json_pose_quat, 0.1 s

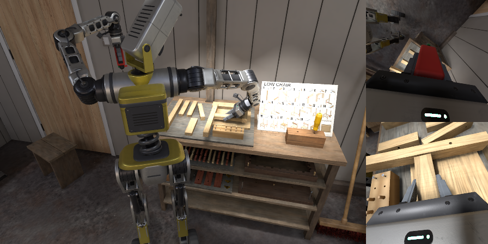R 360 -483 820, 31 70 -64, 91 -41 0, 45. L 479 116 1226, 0 -2 -100, 100 1 0, 42. Base. Camera -903 -38 1620, 84 -11 -53, -16 -99 -4
{"right": {"position": [0.360, -0.483, 0.820], "rotation": [0.229, -0.761, -0.492, -0.354], "gripper": 0.045}, "left": {"position": [0.479, 0.116, 1.226], "rotation": [0.005, 0.702, 0.712, -0.009], "gripper": 0.042}, "base": [0.000, 0.000, 0.000]}

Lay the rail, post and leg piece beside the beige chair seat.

{"right": {"position": [0.360, -0.483, 0.815], "rotation": [0.229, -0.760, -0.492, -0.356], "gripper": 0.035}, "left": {"position": [0.479, 0.116, 1.227], "gripper": 0.032}}
